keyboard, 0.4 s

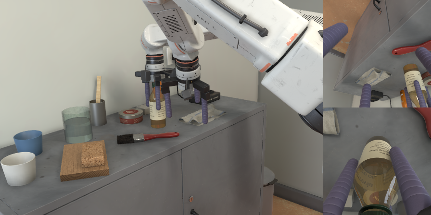R -33 360 1247, 0 100 0, 13 0 -99, 57. L 75 323 1029, 6 95 31, -99 8 -8, 116. Camera 447, -1 29 96, 100 5 0

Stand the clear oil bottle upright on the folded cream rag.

R> r12 x11
